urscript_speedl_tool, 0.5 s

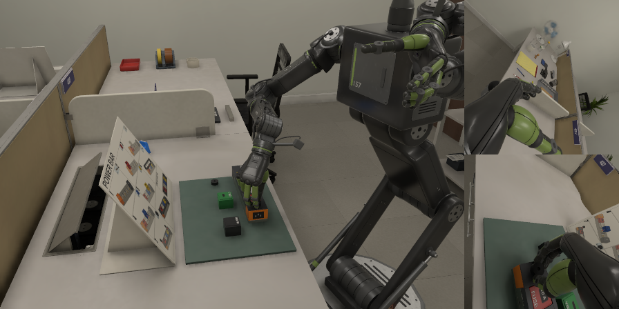R 63 661 984, 0 100 0, -51 0 -86, 16, tips 12 31 124, 24 63 125, 6 61 124, -10 43 56, -22 41 51. L 255 177 650, -92 14 -37, -39 -34 86, 96, tips 15 12 123, 21 -106 124, 4 -106 125, -13 -107 122, -28 -104 102. Base. Camera 734, -1 46 89, 100 1 0

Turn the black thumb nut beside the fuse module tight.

speedl(in_tool([0.001, 0.000, 0.000, 0.00, 0.00, 0.40]), a=5) # right
rq_move(249) # right
set_thumb([0.004, -0.005, 0.001]) # right
set_index([0.000, 0.002, 0.000]) # right
set_middle([0.000, 0.004, 0.001]) # right
set_ring([0.000, 0.000, 0.000]) # right
set_little([-0.001, 0.002, 0.000]) # right
speedl(in_tool([0.000, -0.001, 0.000, 0.00, 0.00, 0.00]), a=5) # left
rq_move(0) # left
set_thumb([0.000, 0.000, 0.000]) # left
set_index([0.000, 0.000, 0.000]) # left
set_middle([0.000, 0.000, 0.000]) # left
set_ring([0.000, 0.000, 0.000]) # left
set_little([0.000, 0.000, 0.000]) # left
set_base([0.000, 0.000, 0.000])
